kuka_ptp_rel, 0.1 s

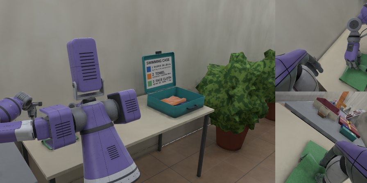R joints 92 24 -80 68 104 -58 -60, 549 -10 33, 0 4 -100, -1 100 4, 7, tips 16 40 122, 20 63 126, 4 63 125, -13 58 122. L joints 105 71 -67 132 69 -66 40, 466 181 263, 13 -6 -99, -90 40 -14, 56, tips 15 -11 125, 21 -83 125, 4 -82 126, -13 -83 122. Torso joints 428. Base. Camera -941 529 922, 73 -60 -33, -63 -78 3

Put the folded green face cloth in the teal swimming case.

R: PTP_REL {A1 1.05, A2 1.03, A3 0.38, A4 2.15, A5 -0.18, A6 -0.81, A7 1.81}
R: GRIP(0.0)
R: SET_ring({ring_x -0.1, ring_y -1.0, ring_z 0.5})
L: GRIP(56.2)
